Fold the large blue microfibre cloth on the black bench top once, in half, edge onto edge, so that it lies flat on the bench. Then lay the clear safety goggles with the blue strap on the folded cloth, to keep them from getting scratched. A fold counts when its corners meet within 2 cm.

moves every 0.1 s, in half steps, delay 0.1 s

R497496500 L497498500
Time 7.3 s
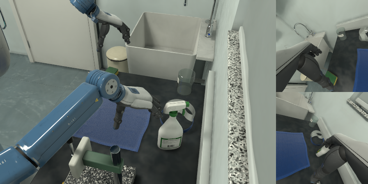C542 R500688419500600499586501551136t521485675i530648677m506649678r482650673l460647646e403643319 L471675534500600500414500449136t521516675i530351677m506351678r482350673l460353646e383624613

R497494500 L497494500
R496484501e506484500 L496484501e501488499
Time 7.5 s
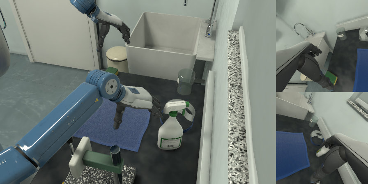C542 R500688418499600499586501551136t521485675i530648677m506649678r482650673l460647646e403643319 L471675534500600500414500449136t521516675i530351677m506351678r482350673l460353646e383624613

R496470501e506470500 L496472501e501474499
R496458501e507458502 L496458501e503462497
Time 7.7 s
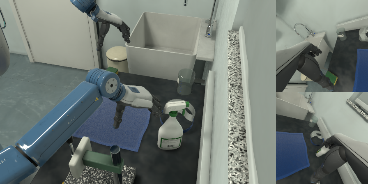C542 R500686419499600499586501551136t521485675i530648677m506649678r482650673l460647646e403642319 L471673534500600500414500449136t521516675i530351677m506351678r482350673l460353646e383623613

R496450501e508454501 L496450501e503456497
R497446500e508452501 L497446500e503454497
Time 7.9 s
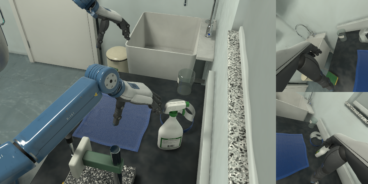C542 R500680419499600499586501551136t521485675i530648677m506649678r482650673l460647646e403635319 L471666534500600500414500449136t521516675i530351677m506351678r482350673l460353646e383617613

R497450500e508452501 L497450500e503456497
R499454501e508454501 L499454501e503458497
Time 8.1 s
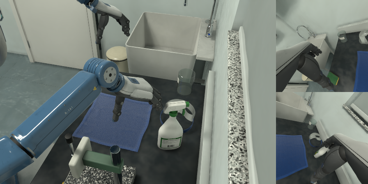C542 R500676418499600499586501551136t521485675i530648677m506649678r482650673l460647646e404633319 L471662534500600500414500449136t521516675i530351677m506351678r482350673l460353646e383614613

R499456501e508454501 L499458501e503460497
R497456500e506454500 L496458501e503460497
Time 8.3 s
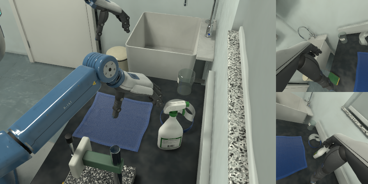C542 R500671419499600499586501551136t521485675i530648677m506649678r482650673l460647646e404628319 L471657534500600500414500449136t521516675i530351677m506351678r482350673l460353646e383609613

R496454501e506454500 L496454501e503458497
R496454501e506454500 L496454501e503458497
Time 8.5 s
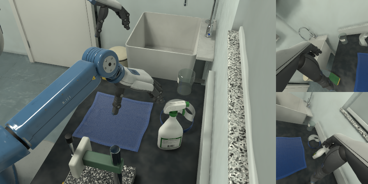C542 R500665419499600499586501551136t521485675i530648677m506649678r482650673l460647646e404621319 L471652534500600500414500449136t521516675i530351677m506351678r482350673l460353646e383602613

R496456501e506454500 L496456501e503458497
R497454500e506454500 L497456500e503458497
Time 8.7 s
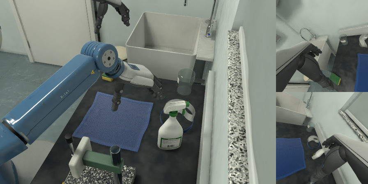C542 R500662419499600499586501551136t521485675i530648677m506649678r482650673l460647646e404619319 L471648534500600500414500449136t521516675i530351677m506351678r482350673l460353646e383600613

R497454500e508452501 L497454500e503458497
R497456500e508454501 L497456500e503460497
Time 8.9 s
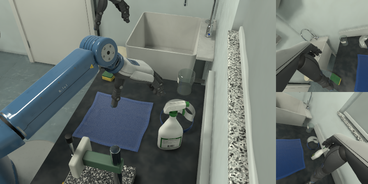C542 R500657419499600499586501551136t521485675i530648677m506649678r482650673l460647646e404614319 L471643534500600500414500449136t521516675i530351677m506351678r482350673l460353646e383595613

R496464501e506458500 L496464501e501464499
R496476501e504464502 L496476501e500472497
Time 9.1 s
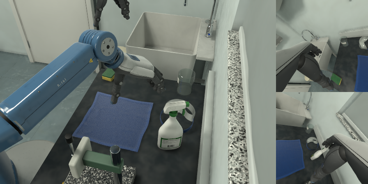C542 R500653418499600499586501551136t521485675i530648677m506649678r482650673l460647646e404610319 L471639534500600500414500449136t521516675i530351677m506351678r482350673l460353646e383591613

hold
R496496501
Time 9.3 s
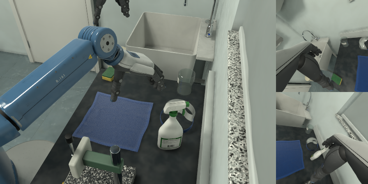C542 R500651419499600499586501551136t521485675i530648677m506649678r482650673l460647646e403606319 L471637534500600500414500449136t521516675i530351677m506351678r482350673l460353646e383587613

hold
hold
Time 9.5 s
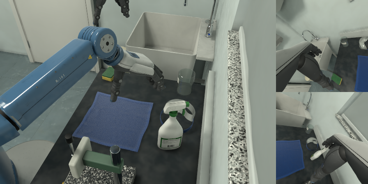C542 R500651419499600499586501551136t521485675i530648677m506649678r482650673l460647646e403605319 L471637534500600500414500449136t521516675i530351677m506351678r482350673l460353646e383587613

R497496500
R496498501t500502501i500498501m500498500r500498500l500499501 L497498500t500498501i500502501m500502500r500502500l500501501
R493508501500504500500t500505501i500495501m500494500r500495500l500496502 L502506496500504500500t500495501i500505501m500506500r500506500l500504502
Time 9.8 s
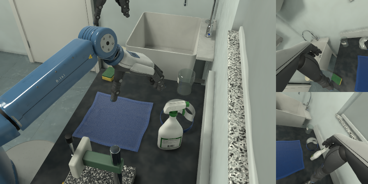C542 R500651419499600499586501551136t521485675i530648677m506649678r482650673l460647646e403605319 L471637534500600500414500449136t521516675i530351677m506351678r482350673l460353646e383587613

R491518502500506500500t500508501i500492501m500491500r500492500l500494503 L509518489500506500500t500492501i500508501m500509500r500509500l500506503
R490532504500510500500t500509501i500492500m500490500r500490500l500494503 L518530481500510500500t500491501i500508500m500510500r500510500l500507503
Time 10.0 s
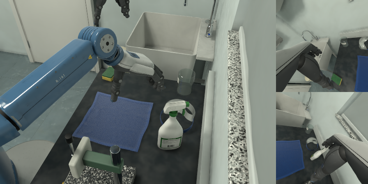C542 R500652419499600499587501550136t521487676i530644678m506647678r482647673l460645647e403606319 L472638534499600500414500450136t522513676i530356678m506353678r482353673l460355647e383587613

R490544504500512500500t500510500i500497498m500490500r500489500 L524540473500514500500t500490500i500503498m500510500r500510500
R488556505500516500500t500510500i500498498m500490500r500489500l500497502 L530548468499516499500t500490500i500502498m500510500r500510500l500502501
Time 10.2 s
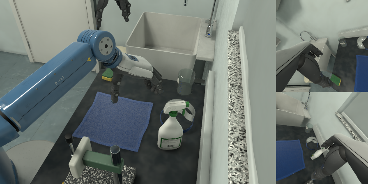C542 R499656419499600499588501547124t521493677i530637680m506640678r482641673l460641649e402608319 L474642532499600500412499453124t522507677i530363680m506360678r482360673l460359649e384589612

R486562505500518500500t500510500i500497499m500490500r500490500l501496502 L532552467499516499500t499490500i500503499m500510500r500510500l500503502e516520475
R484562506499518499500t500510500i500493500m500489500r500490500l501495502 L533554465499518499500t499490500i500507500m500511500r500510500l500506503e517518474
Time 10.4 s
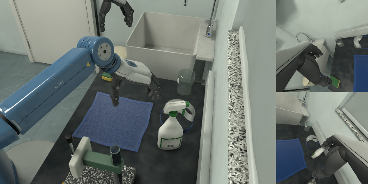C542 R498662419499600499591502541113t522500677i530635678m506633678r482633673l460639650e401611320 L477647528498600500409499458113t522500677i530365678m506367678r482367673l460362650e386592609

R484562506499516499500t500511500i500490500m500489500r500490500l501494503 L533554465499518496500t500489500i500510500m500511500r500510500l501504502e516522473
R485564508501516499500t500511500i500490500m500489500r500489500l500493503 L533556465499518496500t500489500i500510500m500511500r500511500l501504502
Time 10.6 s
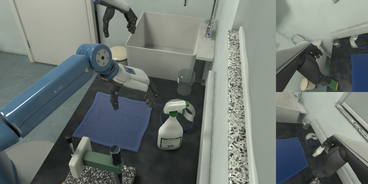C542 R496671420499600499594502533098t522508677i530629678m506624678r482625673l461635652e398617323 L482655523498600500406498466098t521492677i530371678m506376678r482375673l460366652e388594605

R487562506501518499500t500510500i500490500m500490500r500489500l500493503e483548526 L535556467499518499500t500490500i500510500m500510500r500511500l500505502
R488562505500518500500t500509500i500490500m500490500r500489500l500492502 L533556465499518499500t500491500i500510500m500510500r500511500l500508503
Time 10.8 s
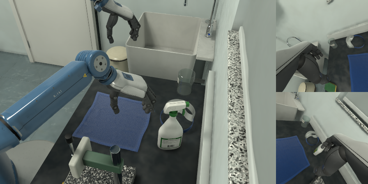C542 R496677420499600499596501529087t521513677i530624678m506619678r482620673l461631653e396620325 L485660520498600501404498471087t521487677i530376678m506381678r482380673l461366653e389596603

R491564505500518500500t500509500i500489500m500489500r500490500l500491501 L533554465499518496500t500491500i500511500m500511500r500510500l500509502
R491564505500518500500t500509500i500489500m500489500r500490500l500490500 L535554464499518496500t500491500i500511500m500511500r500510500l500510501e516522464
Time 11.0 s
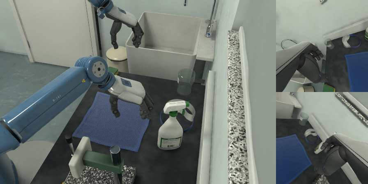C542 R495684420498600500598502522074t521519677i530617678m506613678r482612673l461626655e394625327 L489666516497600501403497478075t521481677i529382678m506387678r482387673l461371654e391598599

R491562505499518499500t500509500i500489500m500489500r500490500l500490499 L536556465497518497500t500491500i500511500m500511500r500510500l500510500e519520462
R494562505499518499500t500509500i500490500m500495500r500495500l500491500 L535554464497518497500t500491500i500511500m500505500r500505500l500509499e518522460
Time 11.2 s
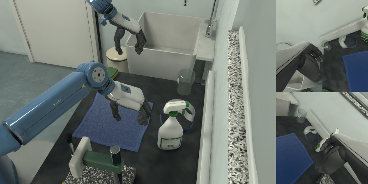C542 R494691421498600500599502515061t521525677i529610678m506605678r482606673l461619656e391631331 L493673512497600501401498485061t521475677i529390678m506395678r482394673l461379656e393600596

R496564504500518500500t500508500m500496500r500495500l500491500 L533556465497518497500t500492500i500506500m500504500r500505500l500509499e518524457
R496560504500518500500t500503500i500494500m500498500l500490500 L533554465499518496500t500497500i500506500l500510500
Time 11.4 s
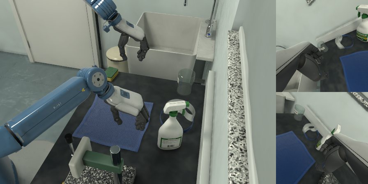C542 R494700421498600500600502506047t521532677i529602678m506599678r482600673l461611655e387639338 L498681507497600500400497494047t521468677i529399678m506401678r483399673l461387655e396603589

R497560503500518500500t500499500i500498500m500499500r500498500l500491500 L533556465499518496500t500502500i500502500m499500500l500510500
R500556503500518497500t500506499i500495499m500497500 L532558467499518499500t501494499i500506499m500502500l500508500
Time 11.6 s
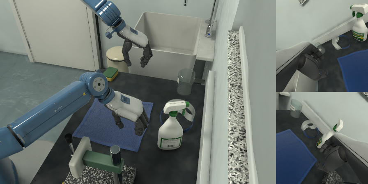C542 R493707421497600500600503499043t522534677i529599678m506598678r482598673l461604655e385644343 L502687504497600501400497501043t521466677i529401678m506402678r483402673l461393655e398606584

R501550501499518499500t500501500i500499500m500499500l500499500 L532558469499518499500t500498500i500501500m500501500l500500499
R503544500500518500500t500504499i500497499l500499500e495532539 L529558469499518496500t500496499i500503499l500501500
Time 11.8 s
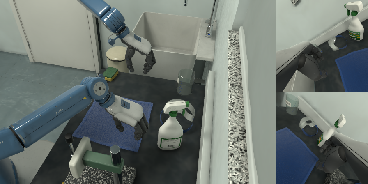C542 R494712422498600500600502494042t521535677i529598678m506597678r482598673l461601655e383646345 L505692501496600501400496506043t521466677i529403678m505402678r483402673l461398655e399607581

R506538500500516500500t500499500i500501500m500501500 L527562470499516496500t500501500i500499500e508536442
R507532499499512499500 L526564475499512496500e501550435
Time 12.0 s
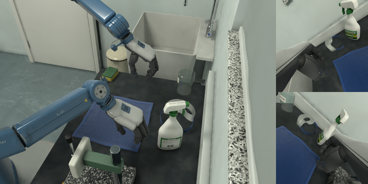C542 R495719421497600500599503486038t522537676i529596678m506597678r482598673l461601655e382651351 L509701496496600501401496515038t521463676i529405678m506403678r483402673l461398655e401611573

R507524499499510499500 L523566477499510496500
R509520498500510500500 L520566480499508496500
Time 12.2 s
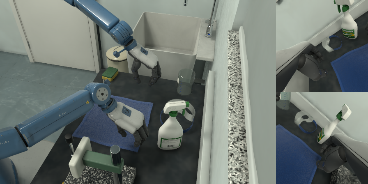C542 R496722421497600500598503481039t522537676i529597678m506597678r482598673l461600655e382653354 L512708494496600501402496519039t522464676i529404678m506403678r483402673l461399655e401616566

R509518498500510500500 L518564481499508496500e501536429
R510512499499508499500 L515560484500508497500e496540429
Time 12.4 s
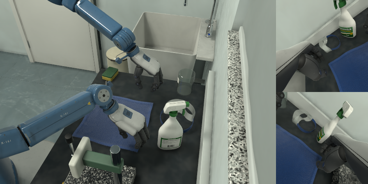C542 R497724421497600500598503478039t521536676i529597678m506597678r482598673l461600655e382654355 L514714492496600500403496522039t522464676i529403678m506403678r483402673l461399655e402617562

R507506499499506499500 L511550488500506497500e500530436
R506502498500504500500 L506534492e502516451
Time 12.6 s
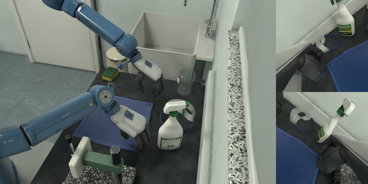C542 R498726421497600500597503475039t521536676i529597678m506597678r482598673l461600655e382656357 L516721490496600500403496525039t522464676i529403678m506403678r483402673l461399655e401621555

R504500499500504500500 L503520495499502496500e502506463
L500508497
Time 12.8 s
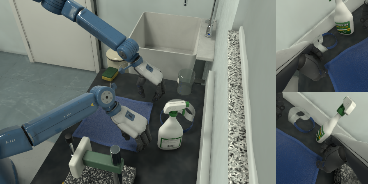C542 R499727420497600500596503474039t521536676i529597678m506597678r482598673l461600655e383656358 L517726489496600500404496527039t522464676i529403678m506403678r483402673l461399655e401623550

hold
hold
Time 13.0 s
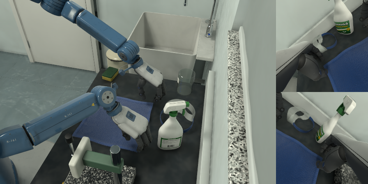C542 R499727420497600500596503472039t521536676i529597678m506597678r482598673l461600655e383656359 L518727488497600500404497528039t522464676i529403678m506403678r483402673l461399655e401623549

L496496501501500499500
hold
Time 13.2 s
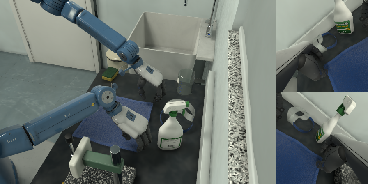C542 R499727420497600500596503472039t521536676i529597678m506597678r482598673l461600655e383657359 L518727488497600500404497527039t522464676i529403678m506403678r483402673l461399655e401623549

hold
R496494501
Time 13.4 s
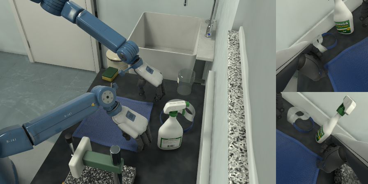C542 R499727420497600500596503473039t521536676i529597678m506597678r482598673l461600655e383657359 L518727488498600501404497527039t522464676i529403678m506403678r483402673l461399655e401623549

hold
hold
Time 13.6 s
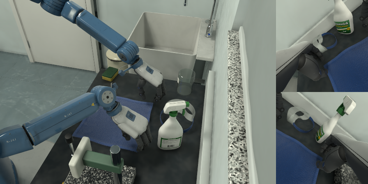C542 R499727420497600500596503473039t521536676i529597678m506597678r482598673l461600655e383657359 L518727488498600501404497527039t522464676i529403678m506403678r483402673l461399655e401623549

hold
R499510493 L496508498
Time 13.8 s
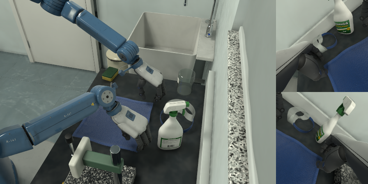C542 R499727420497600500596503473039t521536676i529597678m506597678r482598673l461600655e383656359 L518727488498600501404497527039t522464676i529403678m506403678r483402673l461399655e401623549

R502520487 L496520496
R502526487 L495524494
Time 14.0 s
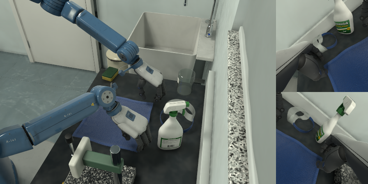C542 R499728419497600500596503473040t521536676i529597678m506597678r482598673l461600655e383656358 L518729488497600501404497527039t522464676i529403678m506403678r483402673l461399655e401624546

R501524492 L496520496
R498522494 L496520498
